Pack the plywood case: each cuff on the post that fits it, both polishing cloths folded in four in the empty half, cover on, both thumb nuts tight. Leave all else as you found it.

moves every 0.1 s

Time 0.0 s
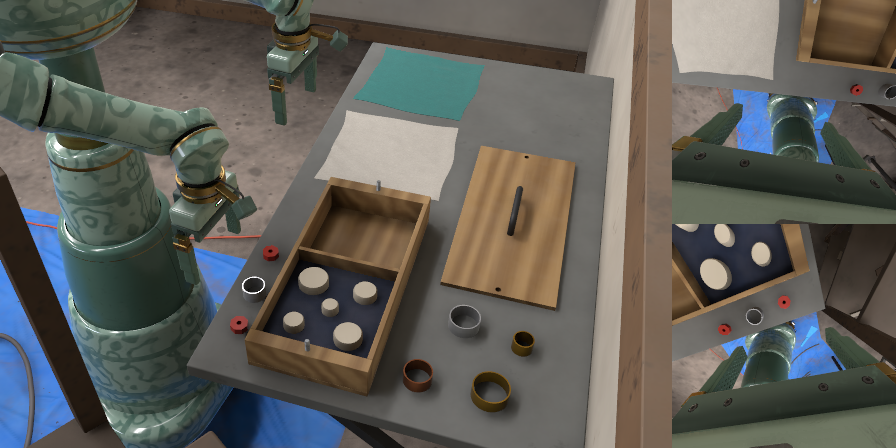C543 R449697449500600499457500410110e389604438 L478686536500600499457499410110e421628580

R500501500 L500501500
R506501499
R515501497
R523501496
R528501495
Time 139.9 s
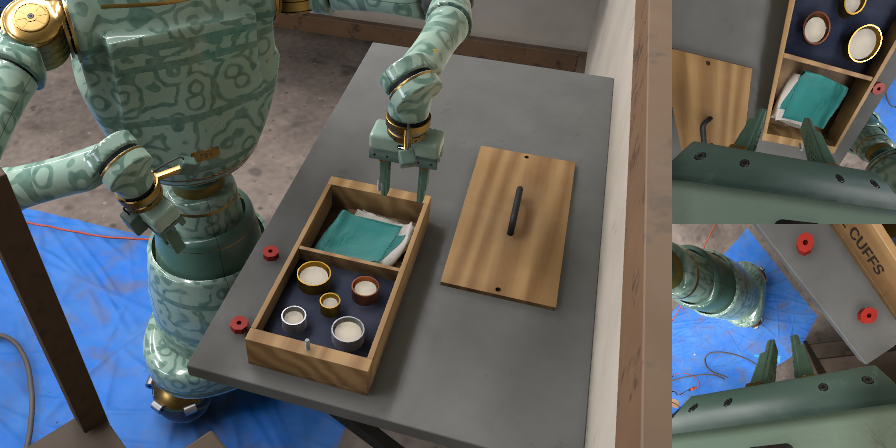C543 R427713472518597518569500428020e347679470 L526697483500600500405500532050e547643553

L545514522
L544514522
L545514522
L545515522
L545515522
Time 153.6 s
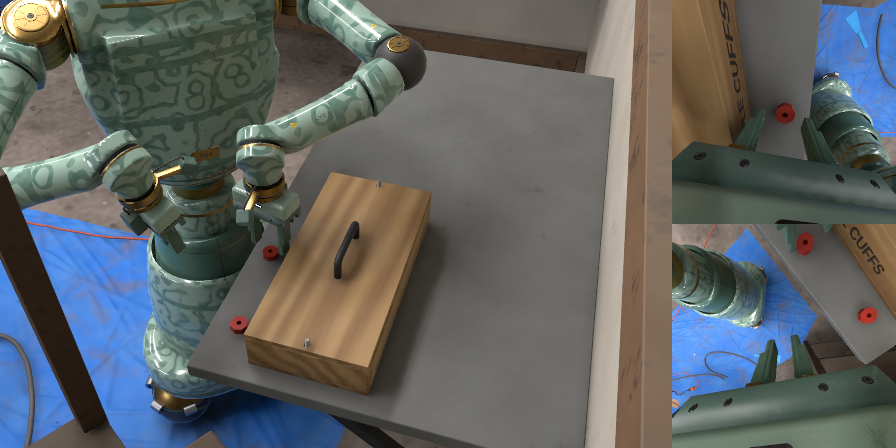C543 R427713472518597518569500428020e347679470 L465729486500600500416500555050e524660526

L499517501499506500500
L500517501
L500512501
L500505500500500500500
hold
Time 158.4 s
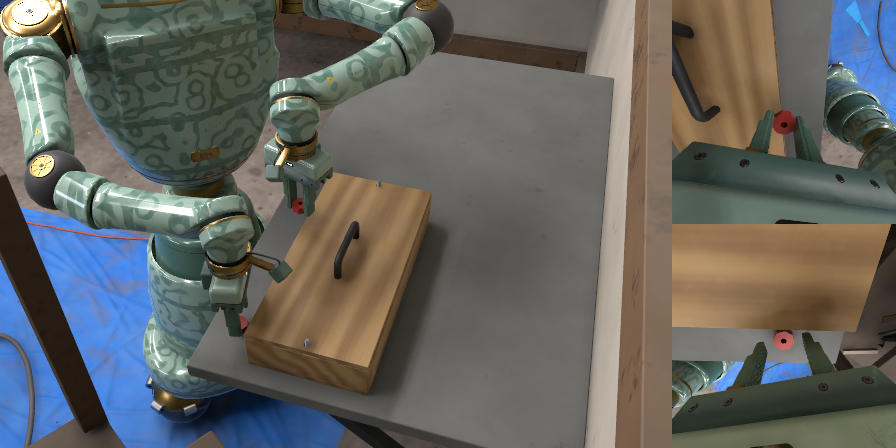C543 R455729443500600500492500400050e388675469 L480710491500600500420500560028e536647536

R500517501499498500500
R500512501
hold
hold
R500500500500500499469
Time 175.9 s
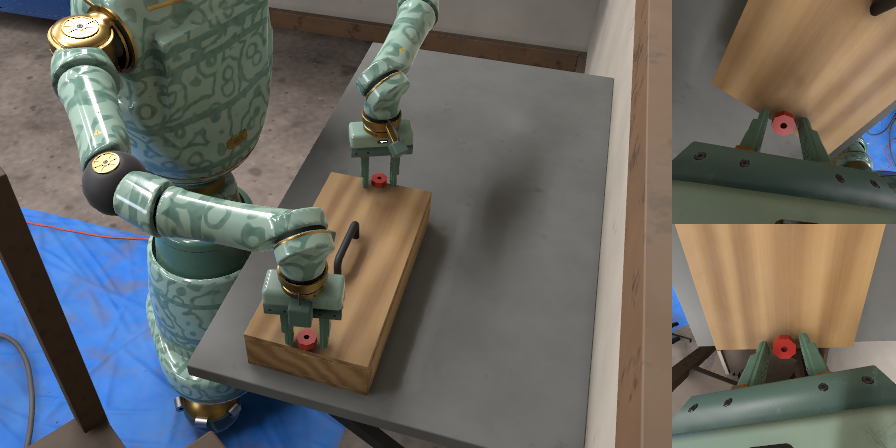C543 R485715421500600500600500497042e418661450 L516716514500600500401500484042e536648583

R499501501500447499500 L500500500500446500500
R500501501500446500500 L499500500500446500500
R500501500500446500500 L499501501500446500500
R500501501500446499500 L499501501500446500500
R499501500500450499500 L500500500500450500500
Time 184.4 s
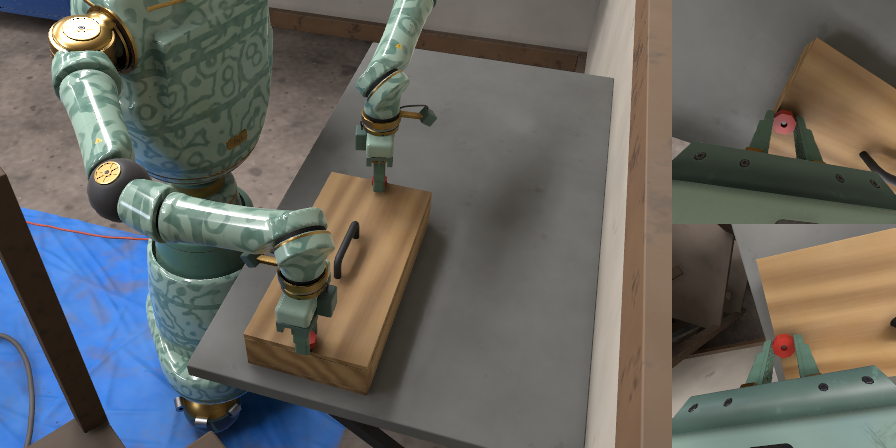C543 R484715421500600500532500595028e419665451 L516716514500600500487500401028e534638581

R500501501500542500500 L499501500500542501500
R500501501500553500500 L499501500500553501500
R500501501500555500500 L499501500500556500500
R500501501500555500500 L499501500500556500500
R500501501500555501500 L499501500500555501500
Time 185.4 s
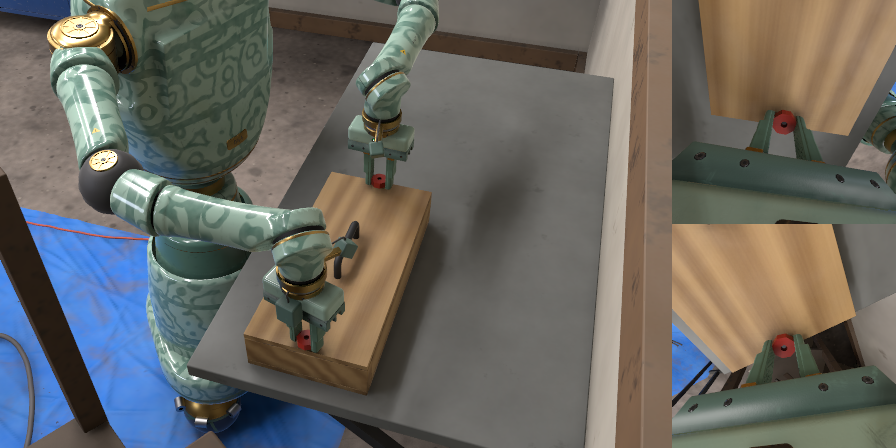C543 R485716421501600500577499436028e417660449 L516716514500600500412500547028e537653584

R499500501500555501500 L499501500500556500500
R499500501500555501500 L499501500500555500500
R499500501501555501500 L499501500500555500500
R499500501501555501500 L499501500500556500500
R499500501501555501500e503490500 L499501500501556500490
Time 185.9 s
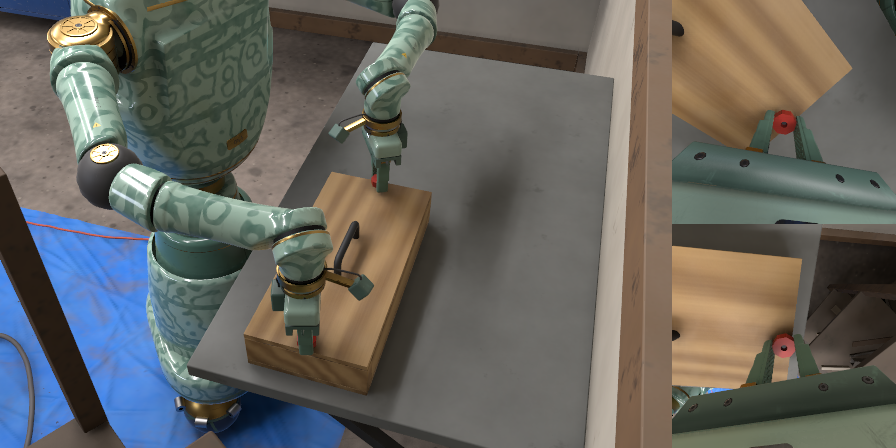C543 R485716421501600499488499401028e417657449 L516716514500600500492500600028e536661584

R499500501501555501500 L499501500501555500500
R499500501501555501500 L499501500500555501500
R499500502501555501500 L499501500501556500500
R499500502501554500500 L499500500501555500500
R499500502501555500500 L499500501500555500500
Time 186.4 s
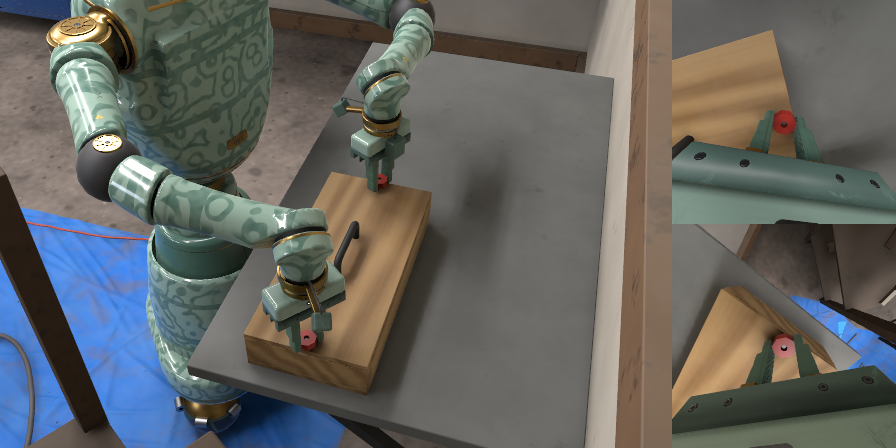C543 R484716421500600499415500448028e418654449 L516716514500600500573500569028e535668584

R499500502501555500500 L499500501500555500500e495515499
R499500502500554500500 L499500501500554500500
R499500502500555500500e503489500 L499500501500555500500
R499500502501555500500 L499500500501555500500
R500500502501555500500 L499500500501555500500
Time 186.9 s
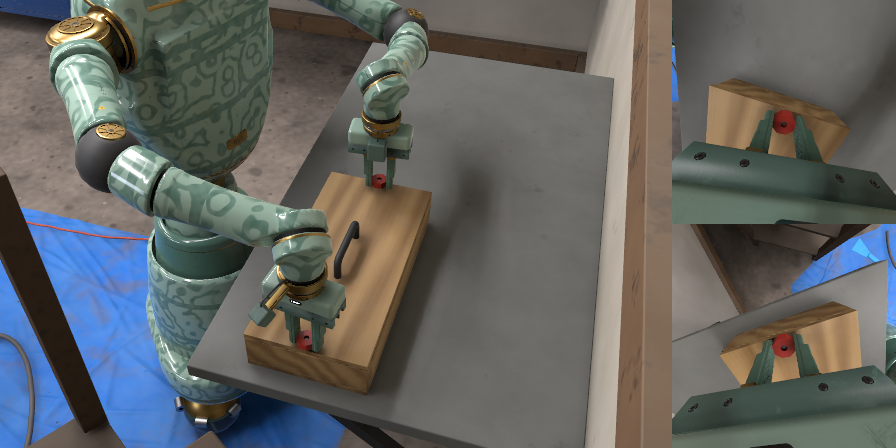C543 R484716421500600500410500543028e419649449 L516716514500600500597500476028e532675584

R500500502500554500500 L499500500500554500500
R500500502500551500500 L499500501500551500500e493514498
R500500502501533500500 L499500501500533500500
hold
L499500500500502500500
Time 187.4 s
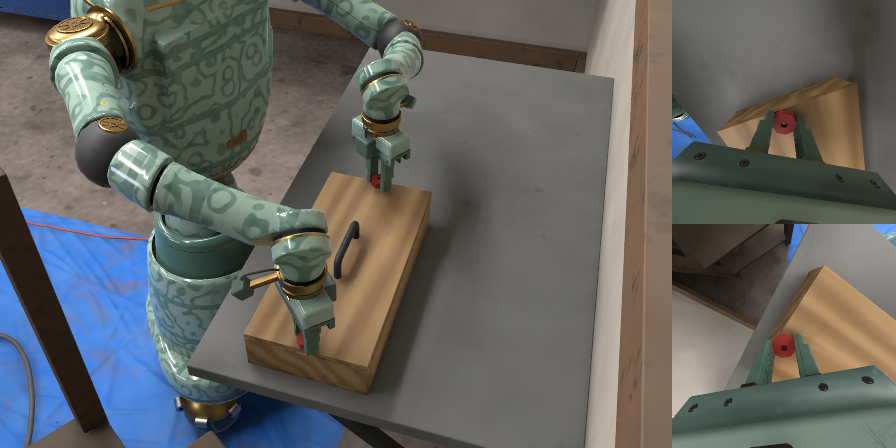C543 R484716421500600500458500591028e419647449 L516716514500600500560499420028e530681584

hold
R500500501501500500500
hold
hold
R500500502500500500514 L499500500500500500514
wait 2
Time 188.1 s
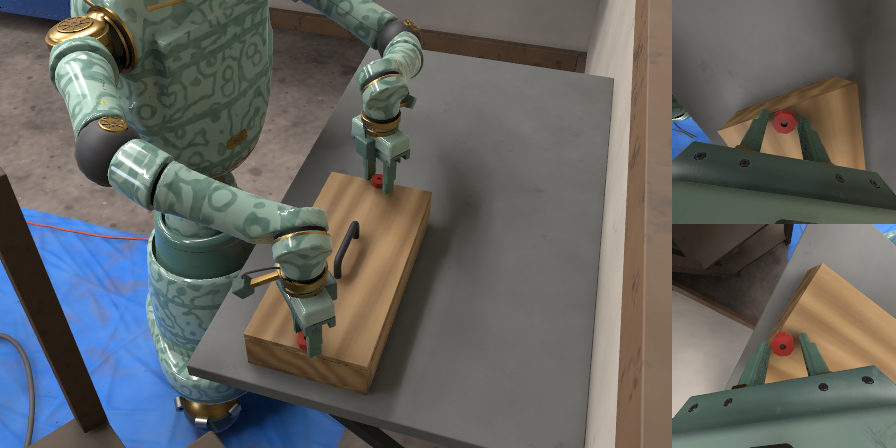C543 R485716421500600499458501591042e419647449 L516716514500600499560499420042e529681583

L500501501
R499500500501496500500 L500501501500496500500
R499500500501478500500 L500501501500478500500
R499501500500458500500 L500501501500458500500
R500501500500448500500 L500501500500448500500
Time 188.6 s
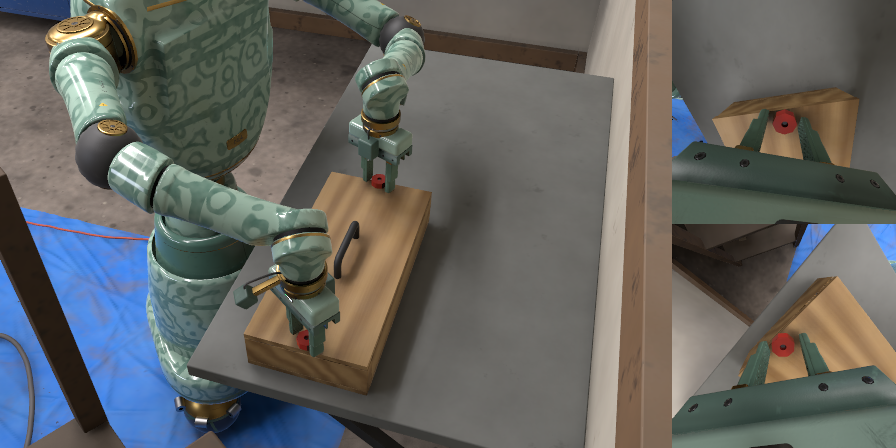C543 R484716421500600500433500574042e419649449 L516716514500600500581500442042e531678584

R500501500500446500500e500504500 L500501500500446500500
R500501500500446500500 L500500501500446500500
R500500501500446499500 L500500501500446500500
R499500501500446499500 L500500500500446500500e504487501
R499501500500446500500 L500501500500446500500
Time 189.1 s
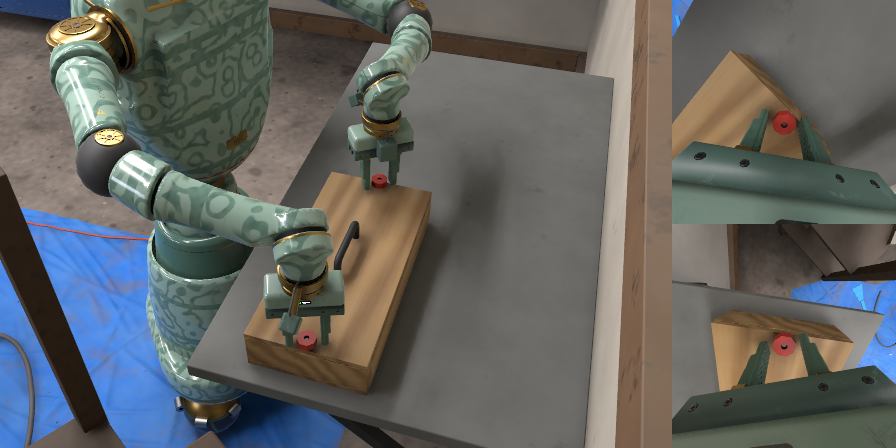C543 R485715421500600500401500485042e418652449 L516716514500600500593500536042e534671584

R499501500500446500500 L499501500500447500500
R500501501500446500500 L500501501500447499500
R499501500500447499500 L500500501500446499500
R499501500500446500500e499503500 L499500500500446500500
R500501500500446500500 L499500500500446500500
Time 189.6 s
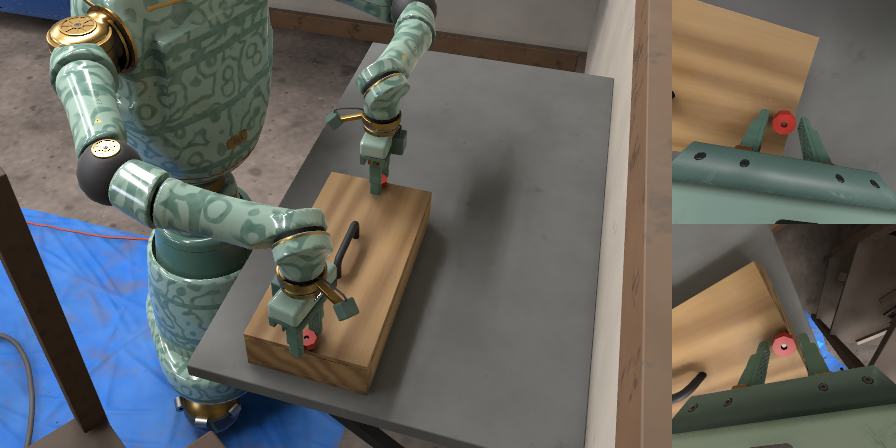C543 R484716421500600500448500414042e418656449 L516716514501600500532499595042e536663584

R501500501500446500500 L500501501500446500500
R500500501500447499500 L500501501500447500500
R499500500500446499500 L499500500500450500500
R499501500500446500500 L499500500500468500500
R500501500500446500500 L500501500500487500500
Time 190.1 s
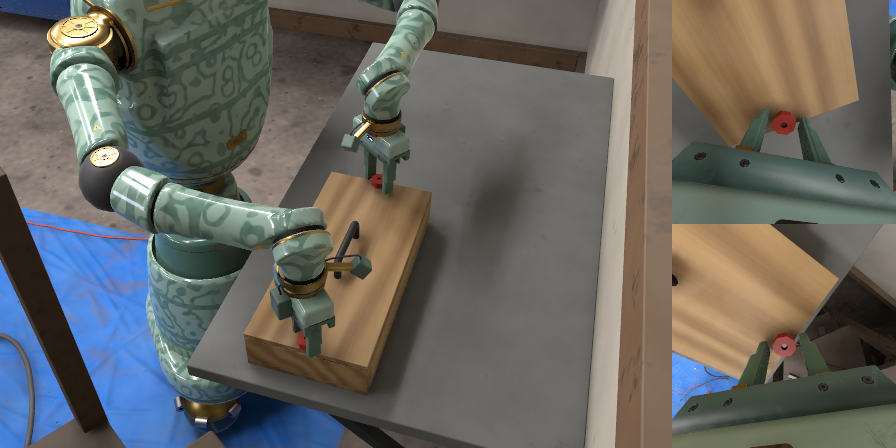C543 R484715421500600500552500414042e418659449 L516716514500600500441500581042e536656584

R500501500500446500500e500502501 L500501501
R499501500500450499500
R499501501500468499500
R499501501500488500500
hold
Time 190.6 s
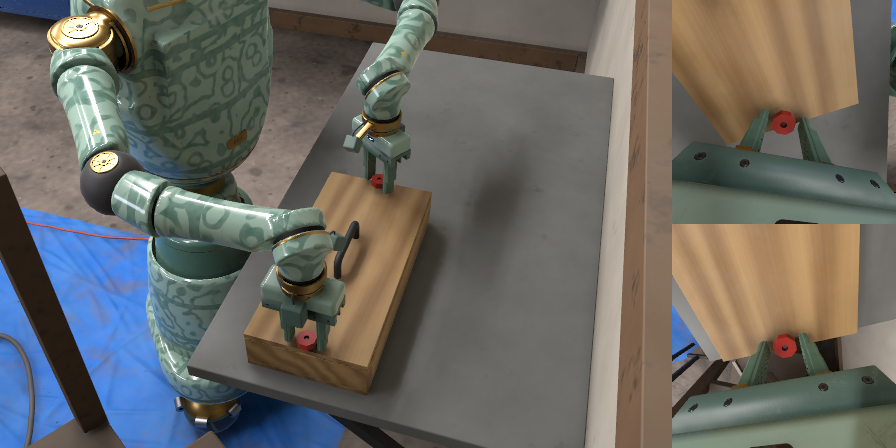C543 R484716421500600500594500466042e418661449 L516716514500600500439500580042e536656584

R500500500500500500478 L500501500500500500478
hold
hold
hold
R500501500500504500500 L499501500500504500500
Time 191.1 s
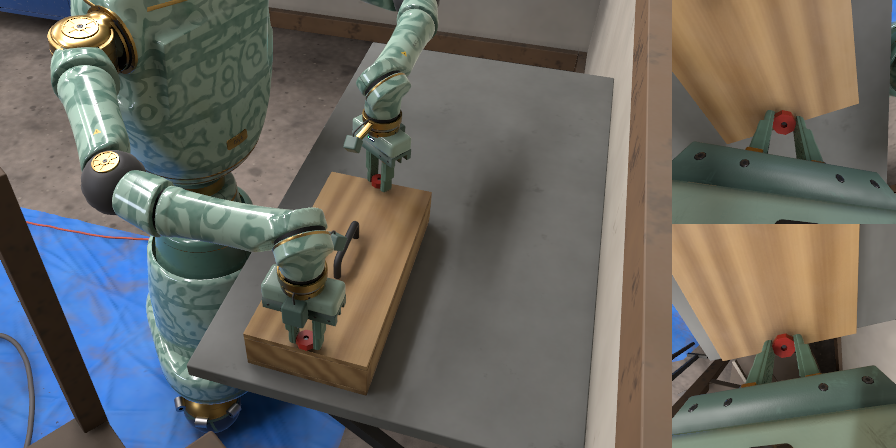C543 R484715421500600500594500466028e418661450 L516716514500600500439500580028e536656584

R500501500499522500500 L499501500500524500500
R500501500499541500500 L499501500500545500500
R500501500500551500500 L499501500500555500500
R500501500500553501500 L499501500500557500500
R499501501500554501500 L499501500500558500500e497517501
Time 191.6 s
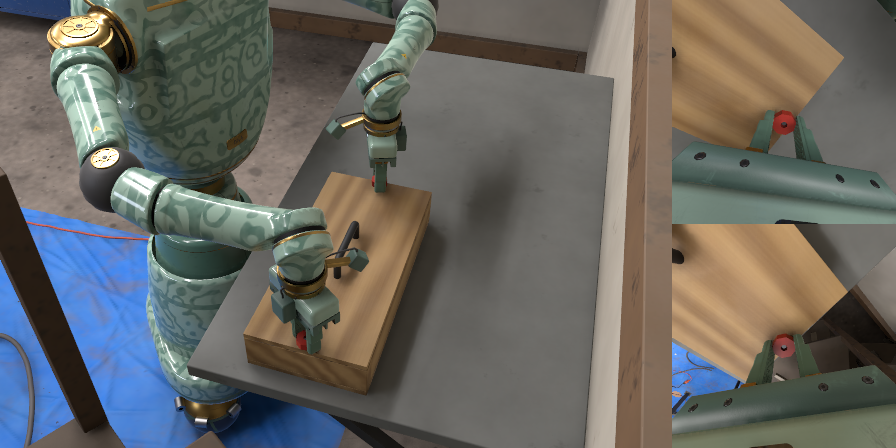C543 R484716421500600500551500414028e418659449 L516716514500600500509500600028e536662584

R499501501500554501500 L499501500500558500500
R499500501500554501500 L499501500500558500500
R499500501500553501500 L499501500500557501500
R499500501500554501500e502490500 L499500500500558501500
R500500501500554501500 L499500500500558501500
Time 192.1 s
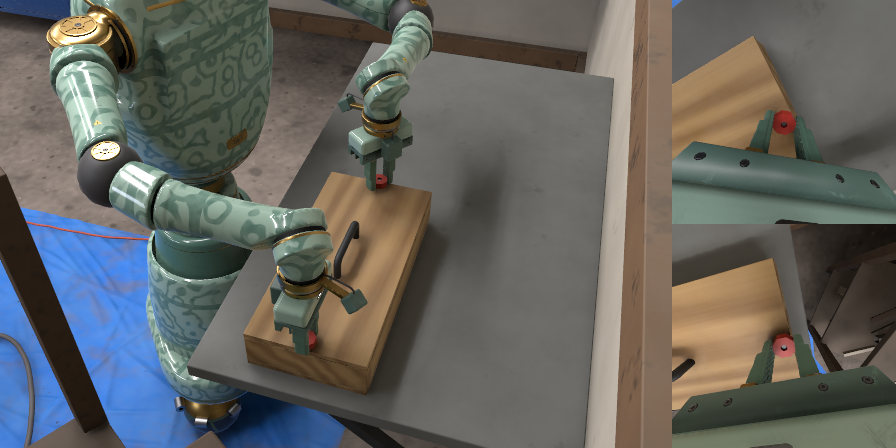C543 R484716421500600500457500410028e418656449 L516716514500600500590500544028e534670584

R500500501500554501500 L499500500500559500500
R500500502500554500500 L499501500500556500500e494516499
R500500502500554500500 L499501500500536500500
R500500502500552500500 L499501500500515500500
R500500501500534500500
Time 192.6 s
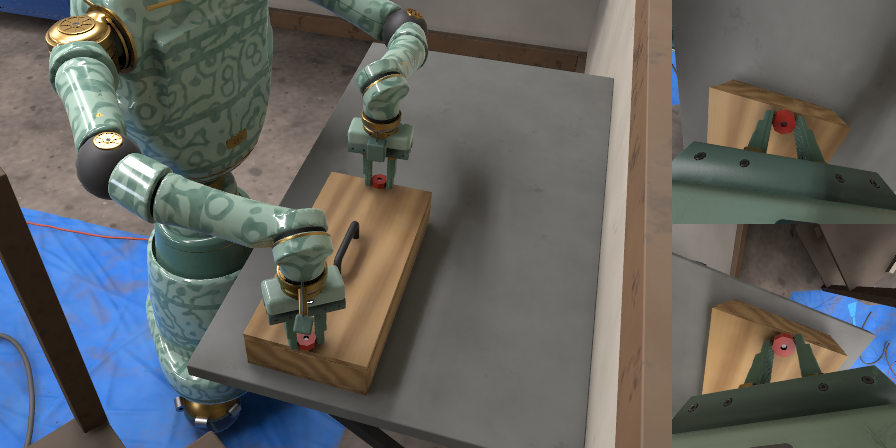C543 R484716421500600500402500482031e418653449 L516716514501600500596499473030e532676584

R500500500500514500500
hold
hold
R500500500500501500516 L499501501500501500516
hold
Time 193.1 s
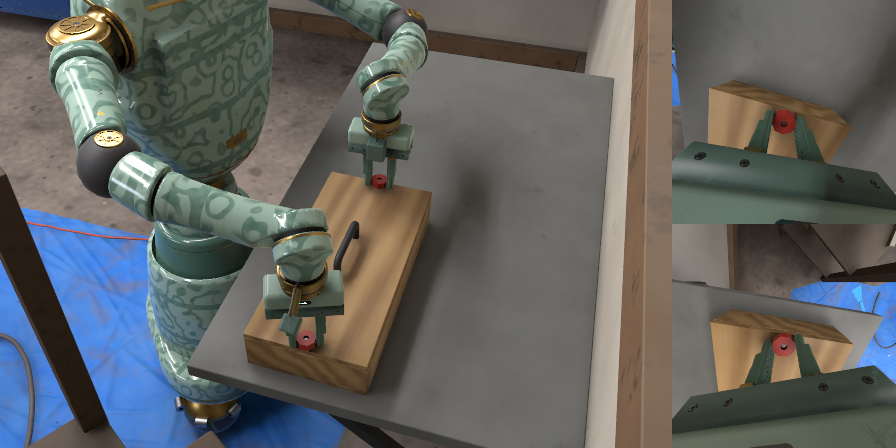C543 R484716421500600500400500494041e418652449 L516716514500600500596500473034e532676584

hold
hold
R500493501 L500495500
R500477501 L500484500
R499461500e499477499 L500472500
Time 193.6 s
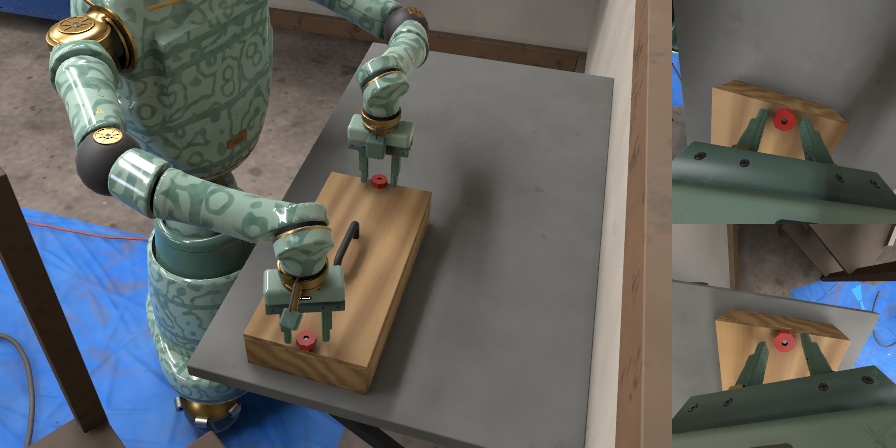C543 R485711421500600500400500494046e418650449 L516713514500600500596500472046e533673584

R499451500e499471501 L500464501
R500451500 L500461501
R500459501 L499461500
R499474501 L499466500
L499472500
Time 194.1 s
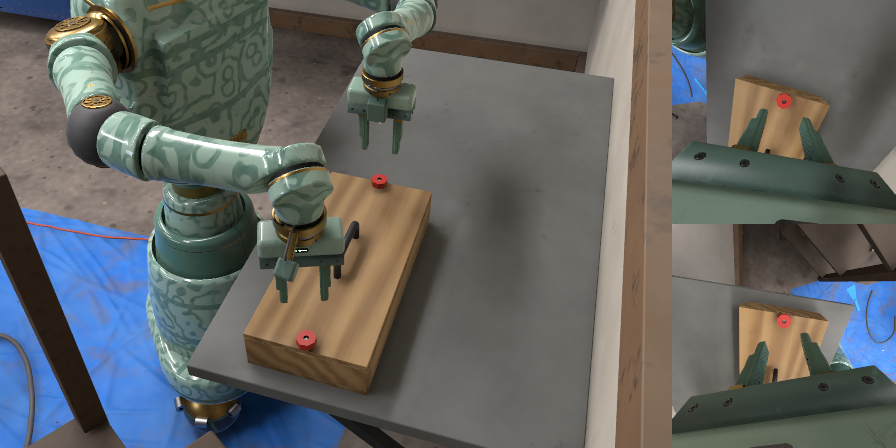C543 R484689421500600500400500494046e418639450 L516694514501600500596499472046e535658582

R500499500 L500482500
L500492500
hold
hold
hold
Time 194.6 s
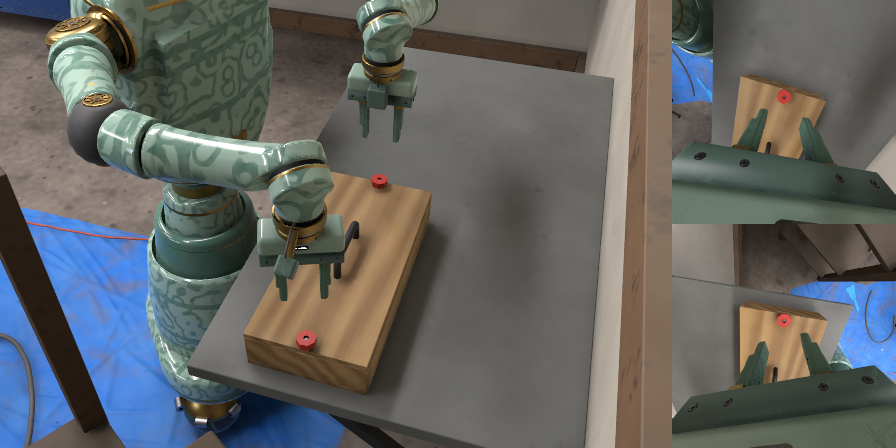C543 R484689421500600500400500494046e418638450 L516689514501600500596500472046e535653582

hold
hold
hold
hold
hold
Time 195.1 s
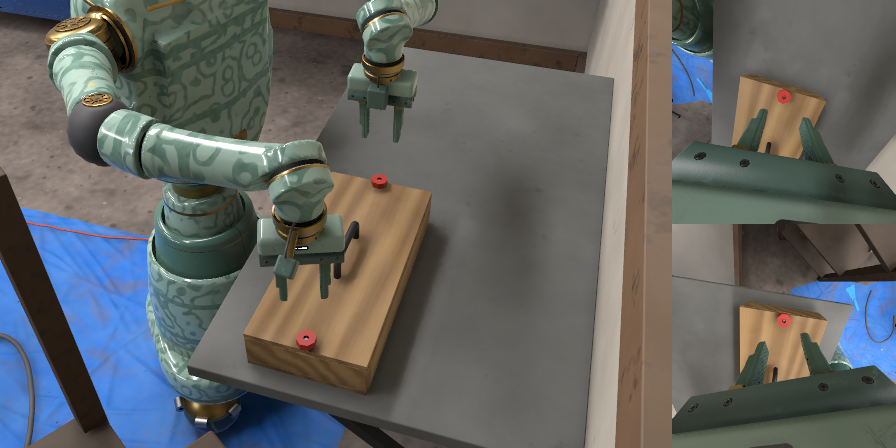C543 R484689421500600500400500494046e418638450 L516689514501600500596500472046e535653582

done
